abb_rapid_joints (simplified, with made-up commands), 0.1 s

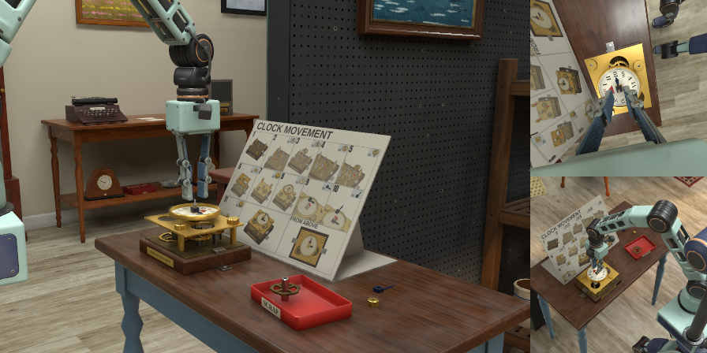R joints -26 30 -5 103 4 46 104, 486 186 146, 1 0 -100, -100 -9 -1, 24. Torso joints 330. Base. Camera -32 -847 395, 55 81 -19, 83 -56 1
MoveAbsJ [-26.1,30.1,-5.2,103.0,3.7,46.5,104.3], v10, fine, tool0;
g_MoveTo 23.9;
Set_torso [330.0];
Set_base [0.0,0.0,0.0];

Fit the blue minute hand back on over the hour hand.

MoveAbsJ [-22.6,28.4,-4.4,101.0,2.8,50.3,96.5], v200, fine, tool0;
Set_base [-0.1,-0.1,0.0];
